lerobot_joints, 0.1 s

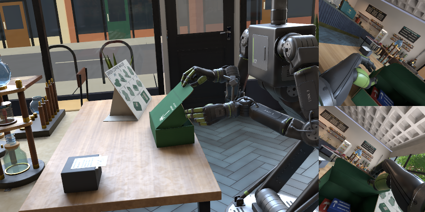R joints 12 11 -56 134 -56 -71 49, 428 -21 999, 83 3 -56, 56 1 83, 0, tips 15 40 124, 23 53 126, 5 53 125, -10 42 57, -22 41 52. L joints 1 37 -47 130 -52 -61 151, 440 125 920, 80 -57 -21, -60 -79 -13, 21, tips 15 -28 124, 24 -64 126, 6 -64 125, -10 -40 64, -21 -39 57. Torso joints 396. Base. Camera 672 1318 1329, -9 -95 -29, -99 11 -7
{"right_j1.pos": 12.4, "right_j2.pos": 10.6, "right_j3.pos": -56.0, "right_j4.pos": 133.7, "right_j5.pos": -56.1, "right_j6.pos": -71.4, "right_j7.pos": 49.1, "right_grip.pos": 0, "right_thumb_x.pos": 14.7, "right_thumb_y.pos": 40.2, "right_thumb_z.pos": 124.3, "right_index_x.pos": 23.5, "right_index_y.pos": 52.6, "right_index_z.pos": 125.7, "right_middle_x.pos": 5.1, "right_middle_y.pos": 53.2, "right_middle_z.pos": 124.7, "right_ring_x.pos": -9.7, "right_ring_y.pos": 41.5, "right_ring_z.pos": 56.6, "right_little_x.pos": -21.6, "right_little_y.pos": 41.3, "right_little_z.pos": 51.6, "left_j1.pos": 1.4, "left_j2.pos": 36.5, "left_j3.pos": -46.5, "left_j4.pos": 130.1, "left_j5.pos": -51.9, "left_j6.pos": -61.2, "left_j7.pos": 150.5, "left_grip.pos": 22, "left_thumb_x.pos": 14.8, "left_thumb_y.pos": -28.4, "left_thumb_z.pos": 124.3, "left_index_x.pos": 23.9, "left_index_y.pos": -64.2, "left_index_z.pos": 125.5, "left_middle_x.pos": 6.5, "left_middle_y.pos": -64.0, "left_middle_z.pos": 124.9, "left_ring_x.pos": -9.8, "left_ring_y.pos": -40.3, "left_ring_z.pos": 63.6, "left_little_x.pos": -21.3, "left_little_y.pos": -38.9, "left_little_z.pos": 57.0, "t1.pos": 395.5, "forward.pos": 0.0, "left.pos": 0.0, "turn_left.pos": 0.0}

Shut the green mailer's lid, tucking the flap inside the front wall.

{"right_j1.pos": 12.5, "right_j2.pos": 10.4, "right_j3.pos": -56.0, "right_j4.pos": 133.7, "right_j5.pos": -56.0, "right_j6.pos": -71.5, "right_j7.pos": 48.9, "right_grip.pos": 0, "right_thumb_x.pos": 17.4, "right_thumb_y.pos": 59.5, "right_thumb_z.pos": 116.7, "right_index_x.pos": 21.2, "right_index_y.pos": 40.6, "right_index_z.pos": 120.7, "right_middle_x.pos": 5.0, "right_middle_y.pos": 45.4, "right_middle_z.pos": 120.8, "right_ring_x.pos": -10.5, "right_ring_y.pos": 42.4, "right_ring_z.pos": 55.8, "right_little_x.pos": -21.5, "right_little_y.pos": 42.1, "right_little_z.pos": 50.9, "left_j1.pos": 13.2, "left_j2.pos": 38.0, "left_j3.pos": -46.6, "left_j4.pos": 133.6, "left_j5.pos": -37.3, "left_j6.pos": -72.2, "left_j7.pos": 125.3, "left_grip.pos": 21, "left_thumb_x.pos": 14.6, "left_thumb_y.pos": -28.7, "left_thumb_z.pos": 124.3, "left_index_x.pos": 24.0, "left_index_y.pos": -64.1, "left_index_z.pos": 125.5, "left_middle_x.pos": 6.4, "left_middle_y.pos": -64.1, "left_middle_z.pos": 124.8, "left_ring_x.pos": -9.9, "left_ring_y.pos": -40.0, "left_ring_z.pos": 65.1, "left_little_x.pos": -20.8, "left_little_y.pos": -38.9, "left_little_z.pos": 58.7, "t1.pos": 395.0, "forward.pos": 0.0, "left.pos": 0.0, "turn_left.pos": 0.0}
